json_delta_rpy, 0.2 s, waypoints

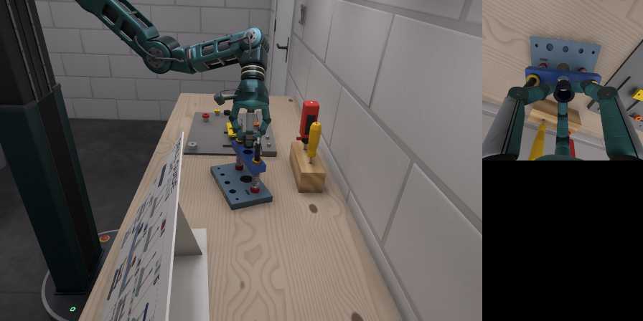R 570 -219 159, 0 0 -100, 9 100 0, 29, tips 0 -21 152, 21 12 152, -20 11 153. Base. Camera 499 -1008 547, 6 86 -51, 100 -4 4

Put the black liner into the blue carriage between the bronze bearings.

{"arm": {"position": {"x": -1.3, "y": -0.9, "z": -5.2}, "grip": 0.09, "thumb": {"thumb_x": 0.0, "thumb_y": 11.2, "thumb_z": -4.8}, "index": {"index_x": -13.3, "index_y": -7.4, "index_z": -6.0}, "middle": {"middle_x": 14.4, "middle_y": -7.9, "middle_z": -6.9}}, "base": {"forward": 0.2, "left": 0.0, "turn_left": 0.0}}
